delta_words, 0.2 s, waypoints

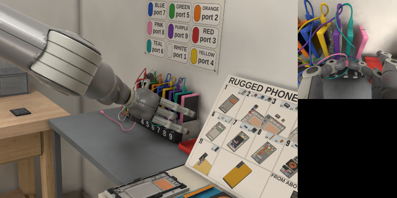R 86 388 1107, 73 46 51, 59 -4 -81, 7, tips 0 -17 160, 30 94 177, 0 13 161, -30 94 176. Base. Camera 473, 1 29 96, 100 -4 0

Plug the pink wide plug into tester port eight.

R down 10 near 2 tipaway 1 ccw 3 tipleft 1 close 7t500516490i500501499m500478486r500501500 B500500500
